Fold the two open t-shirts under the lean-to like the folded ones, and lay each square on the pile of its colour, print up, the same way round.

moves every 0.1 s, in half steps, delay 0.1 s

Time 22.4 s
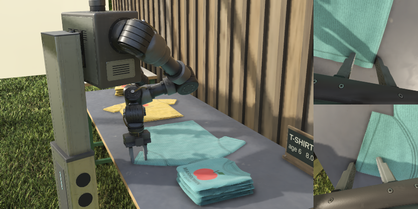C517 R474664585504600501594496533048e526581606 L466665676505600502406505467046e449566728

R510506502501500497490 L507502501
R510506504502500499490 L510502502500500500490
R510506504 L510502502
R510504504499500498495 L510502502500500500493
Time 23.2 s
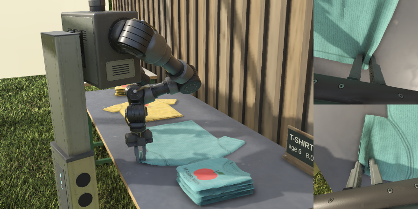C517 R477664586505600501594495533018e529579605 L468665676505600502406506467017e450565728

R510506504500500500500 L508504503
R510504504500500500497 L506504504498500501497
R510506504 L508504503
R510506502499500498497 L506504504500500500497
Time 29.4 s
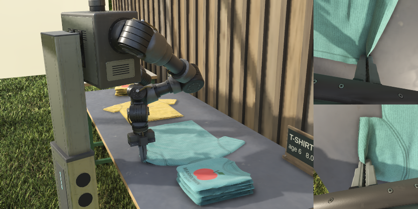C517 R479663587504600500594496533003e534576604 L470664677504600501406504467004e452564728

R513452505497500512500 L505484502496500510500e521478498
R518448507495500513500 L507482501497500512500
R527446508495500513500 L507482501495500515500
R535444511495500513500 L512480503495500515500
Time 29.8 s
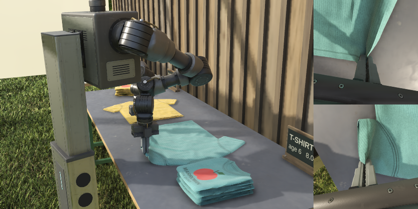C517 R483653588495600498594505533003e546566600 L472661678496600498406496467004e456559728

R546444515495500515500 L515480505494500516500
R557448521494500518500 L518480506494500518500
R567452524494500518500 L520482507494500518500
R574462527493500518500e569430406 L525484507494500518500
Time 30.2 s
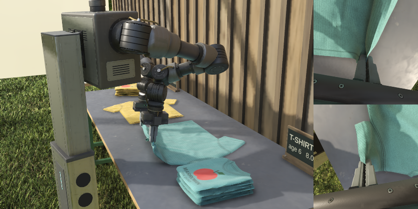C517 R491643591486599495593515532003e558555589 L474657679486599494407485468004e459556727

R582468530493500520500e553434410 L525488509493500518500
R586480533493500520500 L526492511493500520500
R588492532494498518500 L529496512494500518500
R588506532494500518500 L529498512494500518500
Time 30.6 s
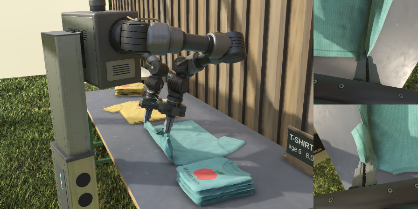C517 R510636598472595489590530531003e571540569 L480654680472595489410470469004e467553722

R587516531493500518500 L526502511494500518500
R579528527493500518500 L524506510495500519500
R572536526494500518500 L523510508494500518500
R559544521495500515500 L518512507494500518500
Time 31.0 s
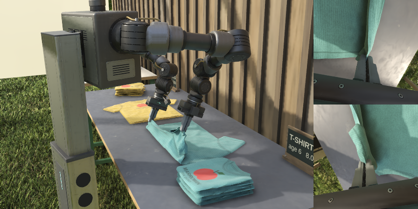C517 R525638603461591486586542530003e571540566 L485655682461591486414459470004e472554717

R551548518495500515500 L516512506494500516500
R540552513495498513500 L510514504495500515500
R533552512495500513500 L510516502495500513500
R523552508494500511500 L505516502497500512500
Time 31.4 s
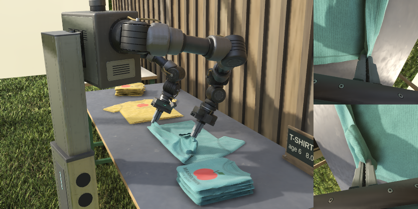C517 R536648607451585482580553528003e568547572 L488657684451585482420448472004e479557708

R516548506496500510500 L505514502497500512500
R509544505498500510500 L503514501496500510500
R505538502499500507500 L502512499497500508500e521514456
R502522499e483530516 L502506499500500504500
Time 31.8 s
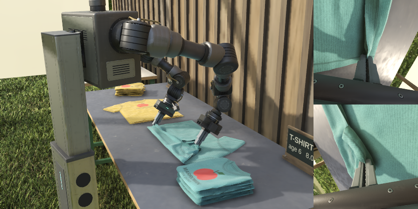C517 R540658609443580480575560527003e562555581 L490660684444580479424440474003e484562698

R500508500498500501500e492516506
hold
hold
hold
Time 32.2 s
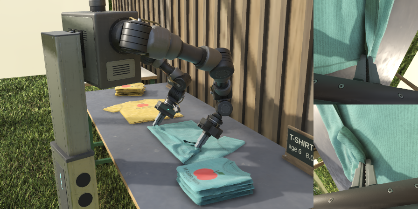C517 R540661608442579479574562526003e560559584 L490661684442579479426439474003e486562695

hold
hold
hold
R493496499500500500507 L493498499500500500510
R490494496500500500517 L488494498500500500517
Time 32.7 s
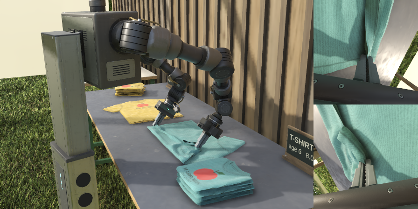C517 R540661608442579479574562526003e560559583 L489661684442579479426439474007e486562695

R490494496 L490492498
R497496497501500497500
R508498503504500490500 L505498502502500490500
R521500508507500480500 L518500506507500480500
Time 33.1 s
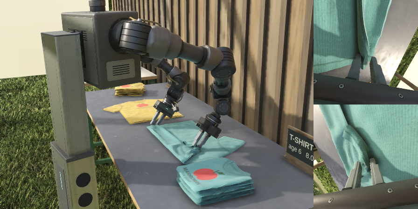C517 R539660608443580479575560526020e561558581 L488660683443579480425439474020e485561698

R534500514509500475500 L531500513510500472500
R545500518510500472500 L541502515510500472500
R554500520512500471500 L549500518510500472500
R558502519511500474505 L553500517510500472505
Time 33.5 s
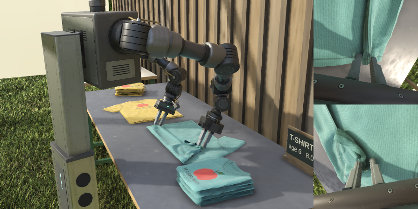C517 R546660611459590485585544530020e564555578 L495660686458590485415456470020e481557706

R558496519508500479500 L554494519508500477500
R559486521506500484511 L555486518505500485506
R562476524505500487500 L560476523503500488500
R565472525503500488505 L563472521505500487506
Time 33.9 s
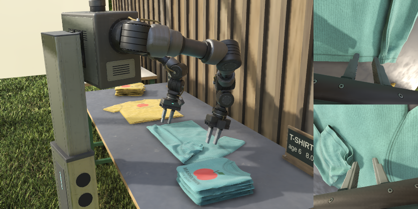C517 R558658615472595490590530532031e566551577 L506659690472595490410470468030e480554709

R567470524503500488500 L564470523505500487500
R562472524503500488500 L561472522505500487500
R559476521505500487500 L559474521503500488500
R557480521503500488505 L556478520504500490505
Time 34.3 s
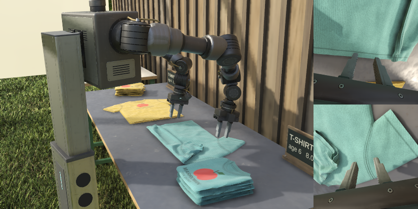C517 R573652620481598493592520533036e566545581 L521652695482598493408480467036e484548706

R552484519504500490500 L552482519504500490500
R550484520504500490500 L552484519504500490500
R549484518504500490500 L552484521504500490500
R546486517504500490505 L549484518504500490505
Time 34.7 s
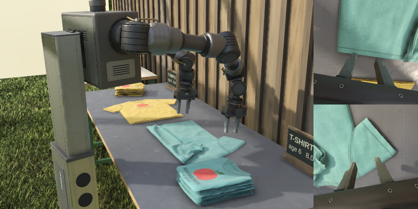C517 R583649624488599495593513533041e565544583 L530649699488599495407487467041e487547703

R544488516504500490500 L546486517504500490500
R539490516504500490500e495508513 L545488518504500490500
R524494511e494510507 L529494512501500493500
hold
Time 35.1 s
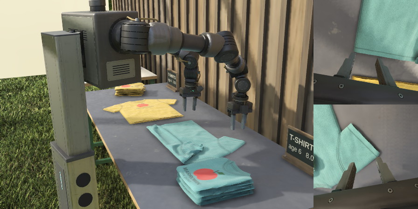C517 R591646627494600498594506533046e563543586 L540646702495600498406494467046e490546698

R500500500499500498500
R500498500
hold
hold
